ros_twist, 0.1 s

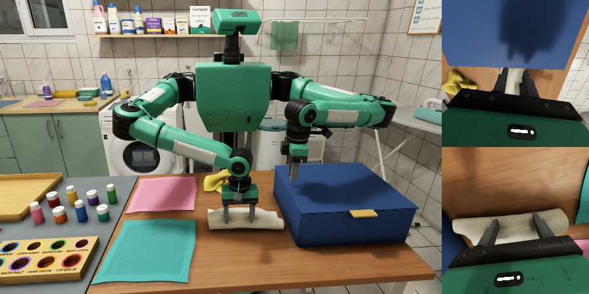R 573 -18 844, -1 0 -100, 1 -100 0, 70. L 542 155 983, -2 -1 -100, 99 -13 -2, 30. Base. Camera 1259 -113 1391, -92 5 -39, 6 100 0

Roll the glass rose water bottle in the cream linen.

right_twist: {linear: {x: -0.026, y: -0.005, z: 0.027}, angular: {x: 0.00, y: 0.00, z: 0.00}}
right_gripper: {position: 0.070}
left_twist: {linear: {x: 0.000, y: 0.000, z: 0.000}, angular: {x: 0.00, y: 0.00, z: 0.00}}
left_gripper: {position: 0.030}
cmd_vel: {linear: {x: 0.000, y: 0.000}, angular: {z: 0.00}}
